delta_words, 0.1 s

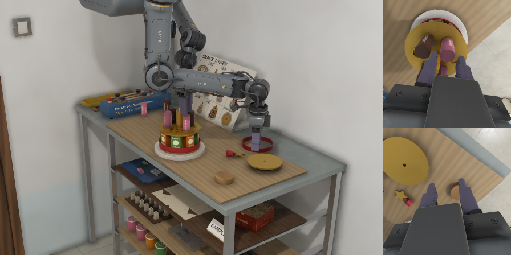R 239 779 1734, 0 100 0, -22 0 -98, 42. L -17 729 1959, 1 100 0, -41 0 -91, 37. Base. Camera 935, 0 38 92, 100 -1 0

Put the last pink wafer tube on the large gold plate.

R right 0 L left 5 up 39 away 10 ccw 2 open 5
